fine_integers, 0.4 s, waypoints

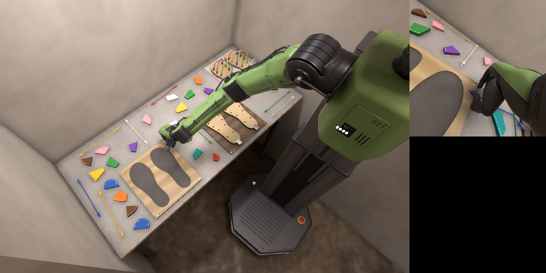R 260 -573 27, 2 0 -100, -10 -99 0, 8, tips 18 30 106, 18 63 108, 6 43 74, -10 40 66. Base. Camera 586 -69 1105, -38 -32 -87, -66 75 1
26050,-57312,2744,-31351,1619,-274,780,1785,3033,10642,1788,6303,10776,621,4325,7382,-988,4047,6598,0,0,0

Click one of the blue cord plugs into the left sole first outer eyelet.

26017,-57281,4823,-31600,1622,-297,801,1788,3039,10641,1755,6252,10799,618,4338,7407,-986,4047,6609,-3,0,3
